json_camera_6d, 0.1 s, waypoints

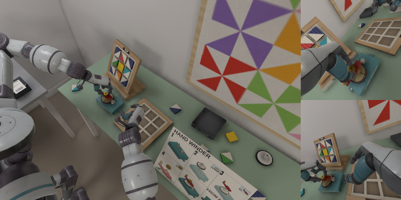R -125 57 1094, -51 -17 84, 77 -53 36, 27, tips 22 25 153, 22 91 155, 9 55 93. L -293 -49 1264, 2 58 81, -95 26 -16, 11, tips 21 -36 153, 24 -80 155, 9 -55 79. Base. Camera 1099, -2 -58 -81
{"right": {"position": [-0.125, 0.057, 1.094], "rotation": [-0.384, -0.830, -0.406, 0.768, -0.531, 0.359], "gripper": 0.027, "thumb": [0.022, 0.025, 0.153], "index": [0.022, 0.091, 0.155], "middle": [0.009, 0.055, 0.093]}, "left": {"position": [-0.293, -0.049, 1.264], "rotation": [0.304, 0.770, -0.561, -0.952, 0.259, -0.161], "gripper": 0.011, "thumb": [0.021, -0.036, 0.153], "index": [0.024, -0.080, 0.155], "middle": [0.009, -0.055, 0.079]}, "base": [0.000, 0.000, 0.000]}

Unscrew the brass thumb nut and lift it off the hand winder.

{"right": {"position": [-0.124, 0.057, 1.094], "rotation": [-0.382, -0.830, -0.406, 0.769, -0.529, 0.358], "gripper": 0.028, "thumb": [0.022, 0.025, 0.153], "index": [0.022, 0.092, 0.155], "middle": [0.009, 0.055, 0.091]}, "left": {"position": [-0.292, -0.048, 1.262], "rotation": [0.731, 0.544, -0.411, -0.681, 0.608, -0.407], "gripper": 0.000, "thumb": [0.025, -0.052, 0.149], "index": [0.026, -0.065, 0.150], "middle": [0.009, -0.055, 0.079]}, "base": [0.000, 0.000, 0.000]}
